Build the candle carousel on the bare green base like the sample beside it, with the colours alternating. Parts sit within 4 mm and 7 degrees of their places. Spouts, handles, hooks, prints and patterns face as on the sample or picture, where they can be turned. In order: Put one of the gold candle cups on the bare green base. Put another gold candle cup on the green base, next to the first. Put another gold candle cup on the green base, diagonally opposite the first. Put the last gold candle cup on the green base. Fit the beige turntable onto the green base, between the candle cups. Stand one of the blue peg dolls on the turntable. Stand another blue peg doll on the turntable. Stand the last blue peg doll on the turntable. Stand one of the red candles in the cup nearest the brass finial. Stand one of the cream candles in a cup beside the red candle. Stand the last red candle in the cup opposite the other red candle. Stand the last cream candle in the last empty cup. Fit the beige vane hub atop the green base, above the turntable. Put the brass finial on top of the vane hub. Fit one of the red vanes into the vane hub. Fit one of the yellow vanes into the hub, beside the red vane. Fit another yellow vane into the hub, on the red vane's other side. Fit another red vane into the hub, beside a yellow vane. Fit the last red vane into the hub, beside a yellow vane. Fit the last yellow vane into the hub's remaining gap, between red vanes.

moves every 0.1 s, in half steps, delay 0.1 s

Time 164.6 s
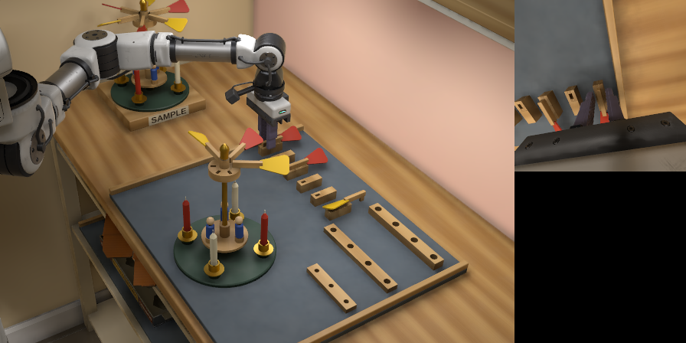C537 R508734588501600500446500584021e418678587

hold
hold
hold
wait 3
R500482500
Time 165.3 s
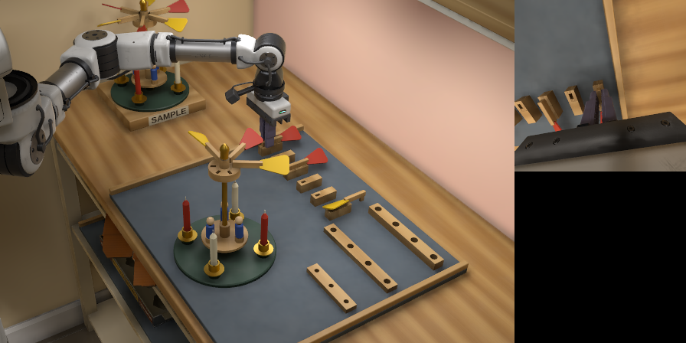C537 R508734588501600500446500584007e418678587

R498462496500498500500
R485446487500486500500e488470505
R470440475498472500500
R450444460498456500500e455468508
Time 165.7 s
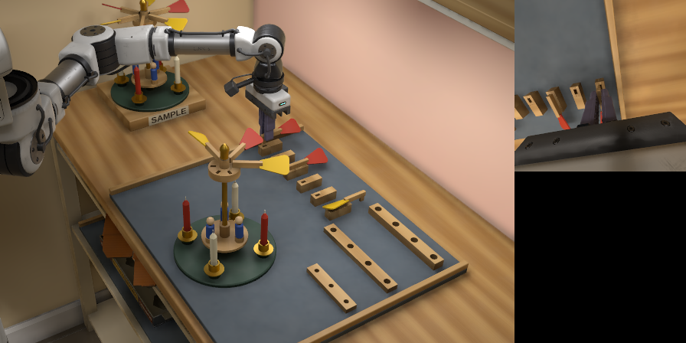C537 R506727587501600500442500582007e417674587

R437458449498444502500
R433462446498438502500
R431462444498436502500
R431462444498436502500e444476503
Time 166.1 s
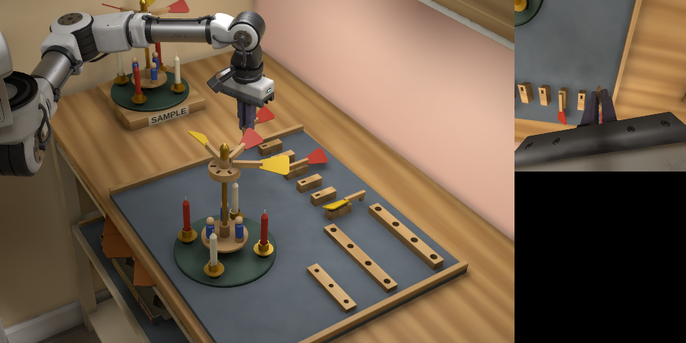C537 R494716577501600500416501554007e406669589

R431462444500436502500e450468499
R431462444500436502500e449468497
R431464444498436500500e449474495
R433462444498438500500e449466493
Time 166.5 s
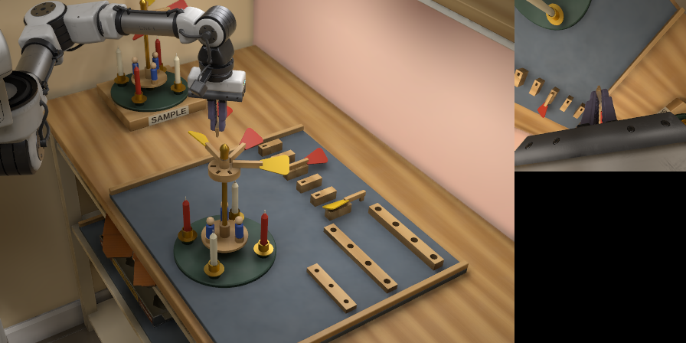C537 R479708564501600501400501508007e394663589

R433462444498438502500e451464490
R436462441498436502500e455456486
R440462441498436500500e458452482
R450460436498436500500e468448481
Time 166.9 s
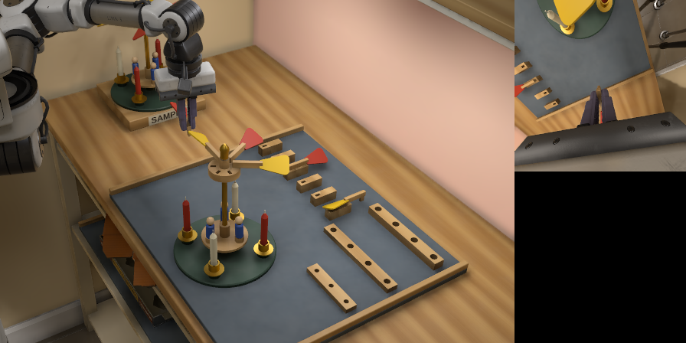C537 R465700552501600501408501461007e383655586

R464460433498436500500e484442479
R483462427498436502500e508430477
R499462422498438502500e535440483
R523464416498440500500e576466497
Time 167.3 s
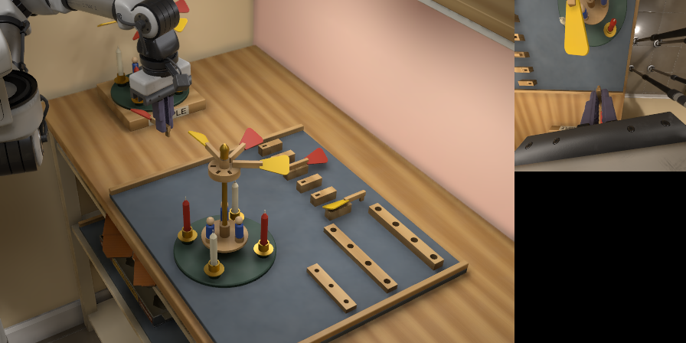C537 R457690535500600501441501419007e382638581

R544466414498444500500e613486504
R563470416498450500500e635498502
R569474421498456500500e642506491
R572476425498458500500e631500478
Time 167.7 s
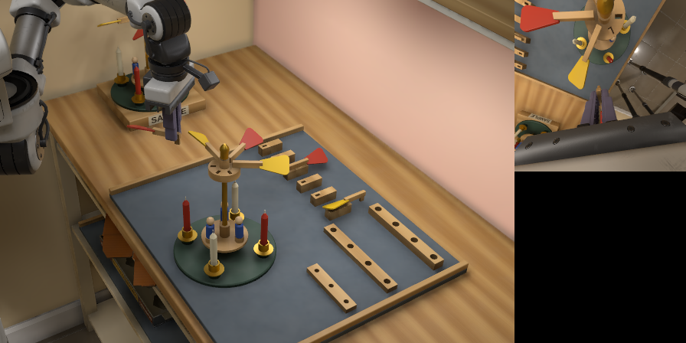C537 R465684519500600501473501404007e401636581

R568480430500462500500e616498469
R550498449500472498500e580500473
R528516471500484498500
R511518489
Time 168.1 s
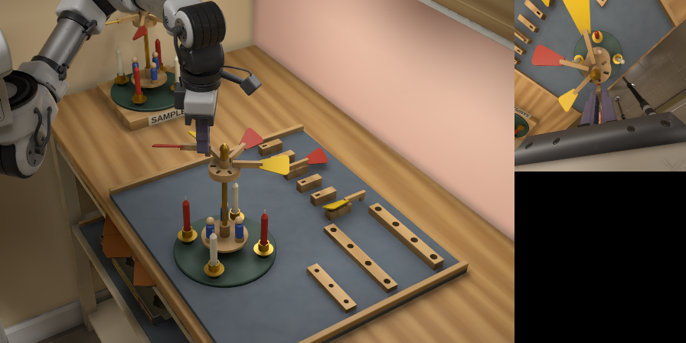C537 R479680505500600501500501400007e426636576

R504510496500498500500
R500504500
hold
hold
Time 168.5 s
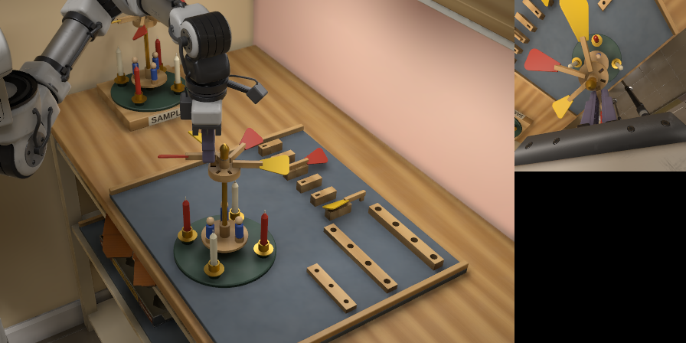C537 R481683504500600501503501400007e428636575

hold
hold
R500502502
R501504506
R499506508498502500500
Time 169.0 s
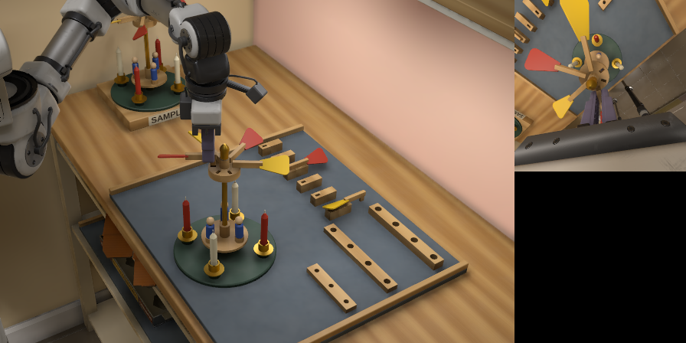C537 R480683504500600501503501400007e428637575

R499506508
R501508506500502500500
R500510504
R500510502
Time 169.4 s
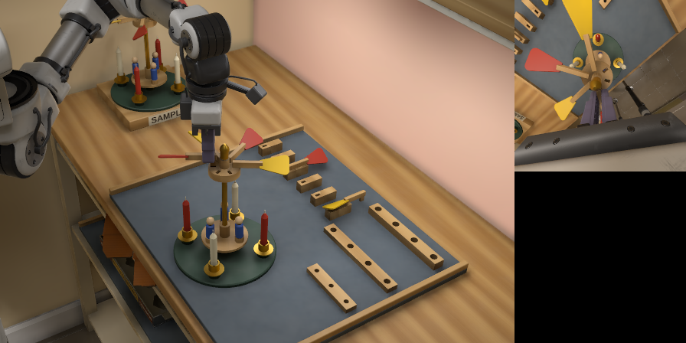C537 R480685506500600500502500400007e427638576

R500510500
R500508500
R500506500
hold
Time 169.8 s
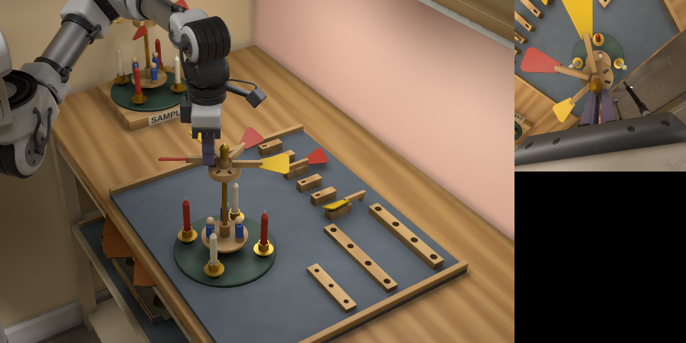C537 R480686506500600500502500400007e427639577

hold
R500506500
R500510500
R500512500
R500514500
R500516502
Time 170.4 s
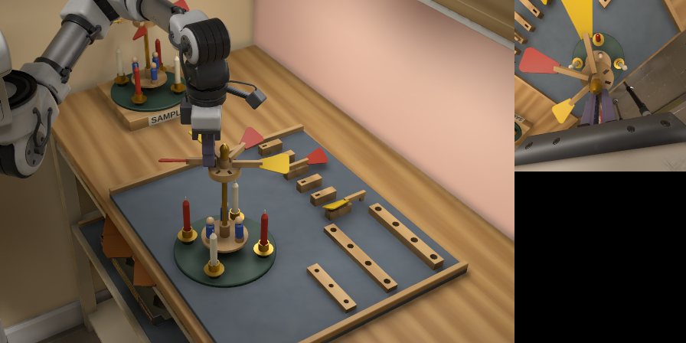C537 R480687506500600500502500400007e427640577

R500516502
R500514500
hold
hold
